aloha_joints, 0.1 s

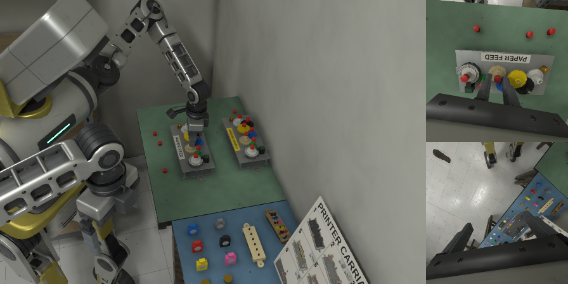R joints 133 37 -102 102 -54 97 -117, 379 -140 437, 0 0 -100, 0 100 0, 110. L joints 49 104 -87 120 83 -56 49, 216 448 81, -7 -5 -100, -54 84 0, 24. Torso joints 478. Base. Camera 733 -484 1129, -30 64 -70, 88 47 5
[0.849, 1.815, -1.525, 2.087, 1.452, -0.975, 0.861, 0.22, 2.316, 0.646, -1.786, 1.774, -0.948, 1.699, -2.039, 1.00, 0.478, 0.000, 0.000, 0.000]

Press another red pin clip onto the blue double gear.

[0.855, 1.833, -1.508, 2.104, 1.465, -0.995, 0.856, 0.26, 2.316, 0.648, -1.786, 1.775, -0.948, 1.698, -2.039, 1.00, 0.478, 0.000, 0.000, 0.000]
